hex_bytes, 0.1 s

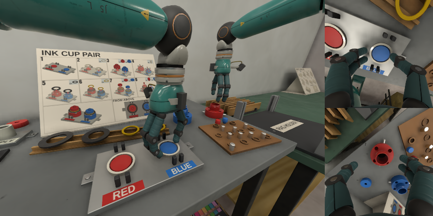R 247 111 479, 1 100 1, -15 2 -99, 96, tips 0 -58 146, 12 54 147, -12 54 147. L 12 175 224, -2 100 -1, 75 2 66, 50, tips 0 34 145, 12 -34 146, -12 -34 146. Base. Head -23 20. Camera 209, 0 34 94, 100 0 0

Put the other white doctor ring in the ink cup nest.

8008008008008008005DB80081F8008007D47FF8007D47FF7FB7F77AB8087F680F8DA800800800800800800800800800800800800800800
